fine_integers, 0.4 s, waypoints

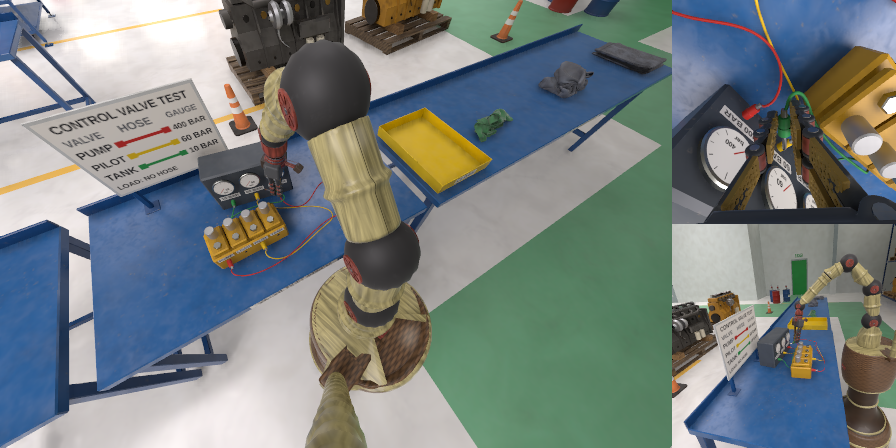R 564 -119 124, 16 9 -98, -50 87 0, 15. Base. Camera 22 140 823, 33 -37 -87, -74 -67 0
56440,-11900,12409,-7686,28610,711,1500,0,0,0

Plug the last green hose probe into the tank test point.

47898,-12911,11409,-4310,29416,296,0,-27,-37,-4
